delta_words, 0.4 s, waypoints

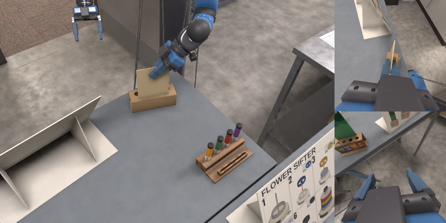R -307 811 1045, 11 70 -70, -99 0 -16, 88. L -32 769 792, -68 72 -18, -26 0 97, 6. Base. Camera 1853, 2 78 63, 100 -2 0

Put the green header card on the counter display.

R right 0 L right 2 down 14 away 1 tipaway 0 close 1 B500500500
